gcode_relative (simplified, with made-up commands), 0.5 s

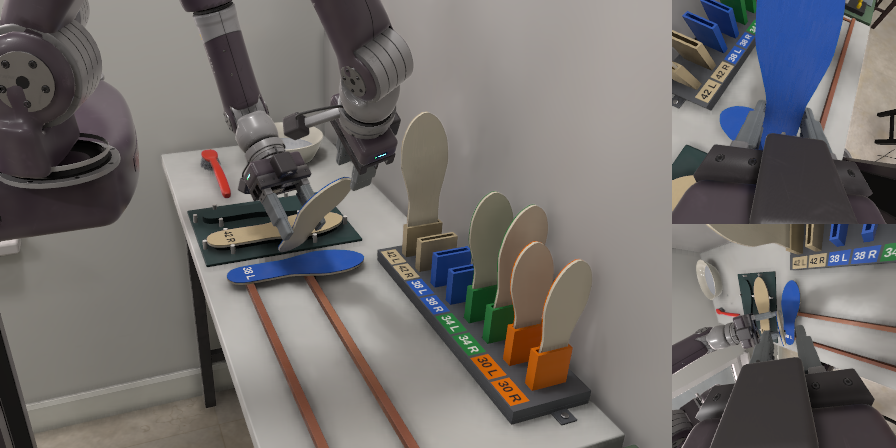R 431 -154 248, 13 60 -79, 17 -80 -58, 34. L 391 -31 105, 20 -75 -63, -97 -26 0, 51. Base. Camera 117 -947 598, 30 84 -46, 94 -34 0

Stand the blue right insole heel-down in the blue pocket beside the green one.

T1 G91 G1 X-17.2 Y-3.6 Z-2.2 A3.6 B0.7 C1.2 S33.8
T2 G91 G1 X-0.1 Y-0.3 Z0.0 A0.0 B0.0 C0.0 S45.8
